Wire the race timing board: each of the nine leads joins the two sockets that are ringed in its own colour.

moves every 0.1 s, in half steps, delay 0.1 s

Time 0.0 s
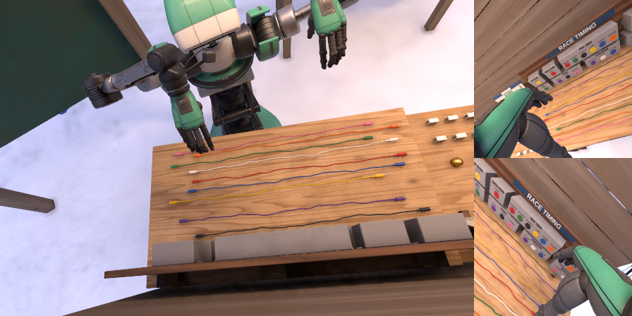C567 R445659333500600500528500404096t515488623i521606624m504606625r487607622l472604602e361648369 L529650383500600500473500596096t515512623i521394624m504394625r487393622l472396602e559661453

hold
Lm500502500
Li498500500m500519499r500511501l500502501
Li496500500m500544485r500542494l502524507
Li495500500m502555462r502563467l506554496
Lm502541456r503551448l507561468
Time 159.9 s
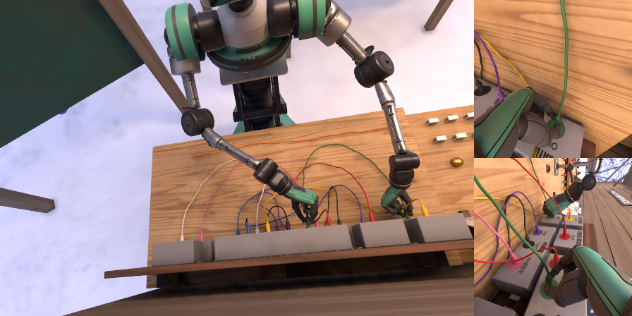C567 R517718274511562423599496511003t516534624i516558626m507545563r490543557l479542551e424697361 L604749282556543429565424506001t515464624i516441625m507455563r490457556l478458551e581695395

Rt500512496i502487495m500500499r499500499
Rt500515495i502484494 Lt502482493i503518493
R500502493498498499500t502526489i504474487m500500501r499500500 L501498494t503471487i505529486m500500501
R497502486497496498500t504536482i507465480m500500501 L503498488t504464481i507535480
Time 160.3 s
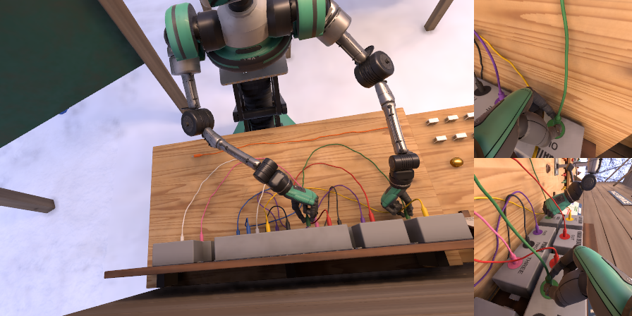C567 R517718274511562423599496511002t516534624i516557625m507545563r490543556l478541551e424697361 L604749282556543429565424506001t516464624i516441625m507455563r490457556l478458551e581695395

R495502481i507465479 L502496480i507536479m500501500
R495504474497498501500m500500499r500500499 L504496474m500500499
R497504475i507464479l500500499 L504496474t505465481
R497504475 L505496475
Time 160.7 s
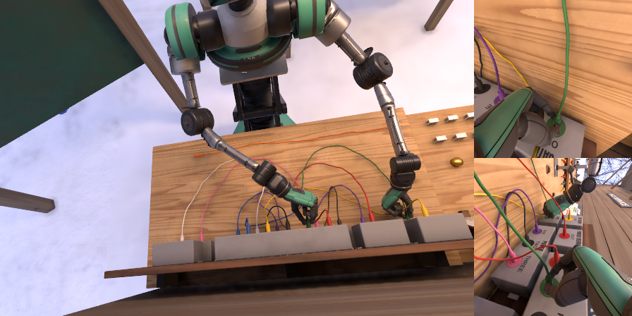C567 R516718272513561422599495513001t516535623i517557625m507545564r489543557l478541551e425696361 L604749280556544430565425505000t515463623i516441625m507455563r490457556l478458551e579695392

R495506474 L504496474
R496506472 L505496473
R495506476
hold
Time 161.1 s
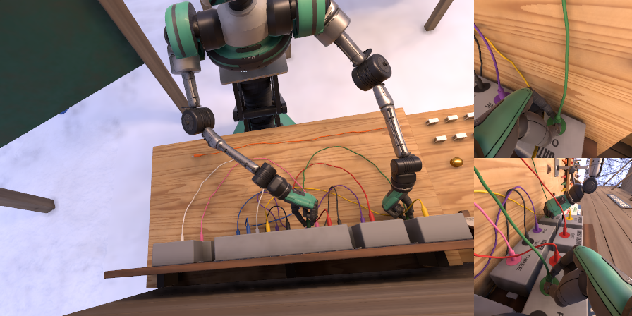C567 R517718271514561422599495514000t517535623i516557625m507545563r489542556l478541551e426695360 L604749279556544430566425505000t516462623i516441625m507455563r490457556l478458551e578694390

R494506478500502500500
hold
Rt503533484i507465480r500501500 Lt504467483i507535481
R496504484t502529487i506469484 L504496486t503471486i506531484
R497504489t501526489i505472486 L502498492t502474488i505529486
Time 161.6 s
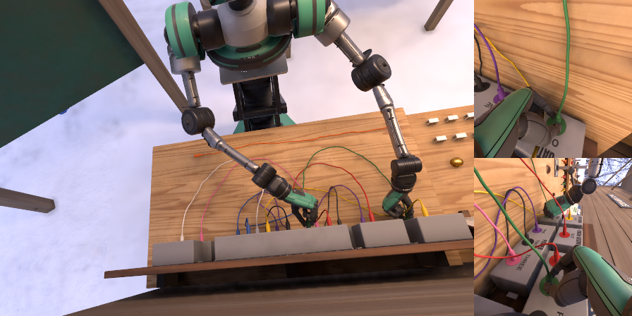C567 R517718271514561422599495514000t517536623i516557625m507545563r489543556l478541551e426695360 L604749279556544430566425505000t516462623i516441625m507455563r490457556l478458551e577694390

R498502496t501524490i504474487 L501500498t502475489i505527488
R499500502t501523491i504475488 L501500503t502476490i505525489
R499500502t501522492i503476489 L499500502t502477491i504524490
Rt501521492i503477490 Lt502477491i504523490
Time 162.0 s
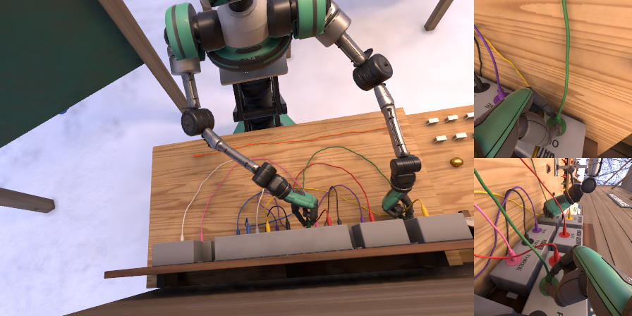C567 R517718271513561422599495513001t517535624i517557626m507545563r490543556l478541551e425696360 L604749279556543429565425505000t516463624i516441625m507455562r490457556l478458551e579695392

Rt501516495i502482493 L500498500t502478491
Rt501513496i501484494 Lt501483494i501518493
Rt501510497i501487495 Lt501483494
Rt500506498i500493497
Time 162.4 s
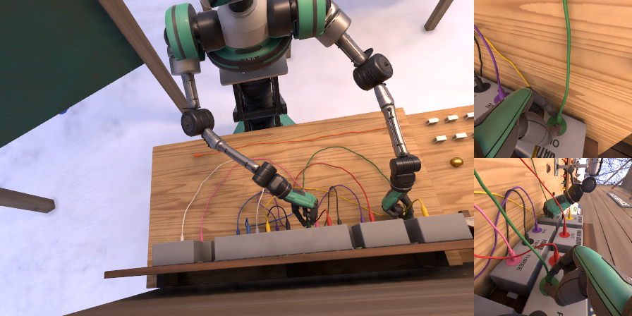C567 R516718271513561422599495513002t516535624i518558626m507545563r490543556l478541551e425696360 L604748279556543429565425506000t516463624i518441626m507455562r490457556l478458551e579695392

R499498497t500502500i501498500 L501498498t501491496i502510496m500501503r500501502l500501501
R499498497t501500500i501501500 L499498497t501503499i500498499m500500505r500502506l501501503
Rt500499500i501501500 Lt500510500i499492500m499501510r500504507l501502508
R500500500t500498500i501502500 Lt500511501i499492500m499501509r500501507
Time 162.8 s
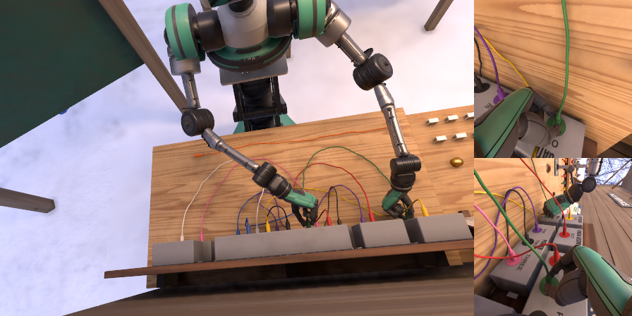C567 R516718271513561422599495513004t516533624i517559626m507545563r490543556l478541551e425696360 L604749279556543429565424506002t515464624i516440625m507456565r490458558l478459552e579695392

Rt500498500 L497500501i499492500m499500508r500500504
R499498509t500497500i500503500 L498500508t500502500i499496500r500500502
R498494531t499495500i498506500m500499505r500498503l500499503 L498496527i500498500m500499504r500500501l500500501
R497488556500502500500i498506499m500498507r500499503 L496488549499496502500r500500501
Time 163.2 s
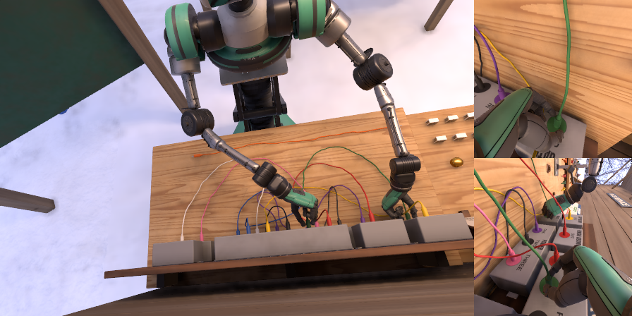C567 R516718271513561422599495513006t516531624i518561626m507545563r490543556l478541551e424696361 L604748279556543429565424506015t515474624i515432625m506457574r490460565l479461559e579695393

R496480584500510500500m499498508r500498506l501498506 L495474567494486506500
R492474600498520499500m499500506r500499503l501499503 L494458573489474510500i499501500
R480474607498530499500i499500500r500500502 L493444566487466511500i500502500m500500499
R463480601498534496500r500500502l500500502 L492438556488464509500m500500498
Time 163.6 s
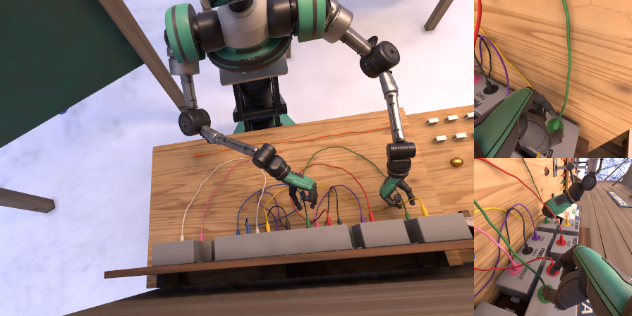C567 R515714287508560421600495507013t515527624i516567625m506542571r490541561l478539556e418704366 L603743291561542433567427515015t515473624i515431625m506456577r490460566l479461560e588694406

R437492586496536495500m500501502e463548555 L495436548488464509500i500502500
R416506574496538495500r500500502e452542557 L496440546489464510500
R407514566495540497500r500500502l501500502 L498446550489464510500
R406518560497540498500r500500502 L504456556489462510500
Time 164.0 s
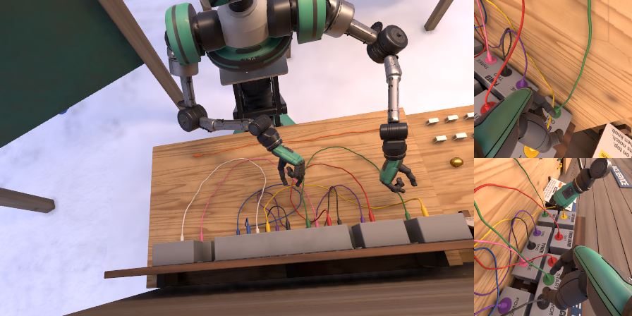C567 R503712305490559419598492482014t515527624i515567625m506544574r490541563l478539558e411714378 L602730302573541446565434538014t515473624i515432625m506456575r490460566l479461560e594690417

R404518555496542500500 L509470563488462512500
R404520552496542500500r500499501 L512480565487464513500
R403522549497542501500r500499501 L513490568486464512500
R404522548499542502500 L513498568486464512500e517456550
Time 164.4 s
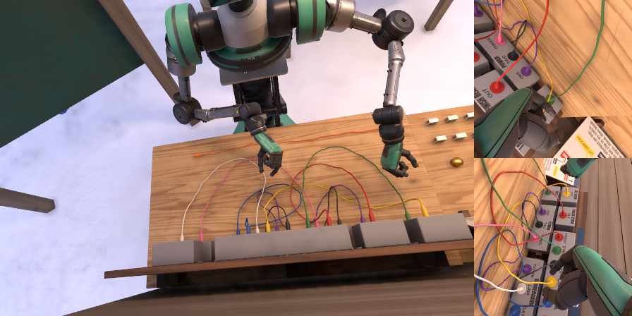C567 R485715316472557423591490459014t515527624i515567625m506544574r490541565l479539559e402721392 L603723314581543460559442556014t515473624i515433625m506456575r490460566l479461560e598683426

R403522545501544503500 L513504568486466512500e509468552
R404524543501544503500 L514510567486468512500e496504558
R404522540503542502500 L516514568483468513500
R405526539505542503500 L517520569481466512500
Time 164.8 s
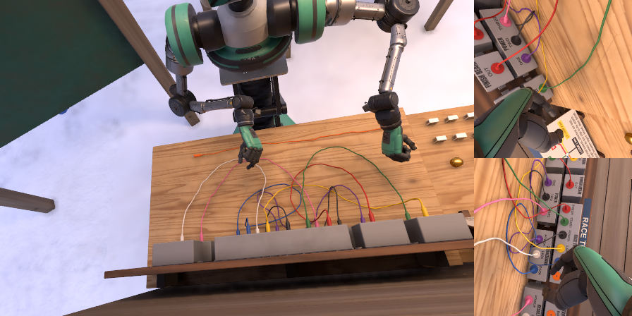C567 R465720326451556434575489435014t515527624i515567625m506544574r490540566l479539559e395723404 L605723327585547474548454574014t515473624i515433625m506456575r490460566l479461560e600677437

R406526537508542502500 L518518567479468511500
R407528535508542502500 L517522566480468509500
R405530534509542501500e471492536 L516524568479468508500
R403534533509542501500e467488536 L514528567479468508500
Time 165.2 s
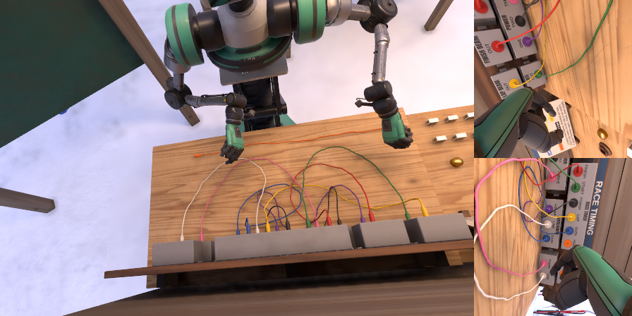C567 R442726336432559455550493414014t515527624i515567625m506544574r490540566l479539559e389723413 L609727343584552488531471591014t515473624i515433625m506456575r490460566l479461560e591691452

R401540534509540501500 L515532565479470508500
R402546535507538500500 L515538565479470508500
R409552539505534499500 L514548562479470508500
R421558539504528500500 L511556556481470508500
